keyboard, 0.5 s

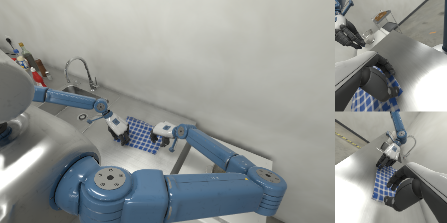R -23 969 667, -14 98 11, -79 -18 58, 30, tips 21 41 176, 33 92 178, 9 92 178, -14 57 94, -30 56 84. L -292 1068 746, 0 100 0, -84 0 54, 44, tips 22 -34 176, 34 -99 178, 8 -98 177, -14 -57 94, -30 -56 84. Camera 1149, 2 72 69, 100 -3 0

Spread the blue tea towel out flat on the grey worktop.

L> f1 x12 thumb 0 -5 0 index 0 10 0 middle 0 7 0
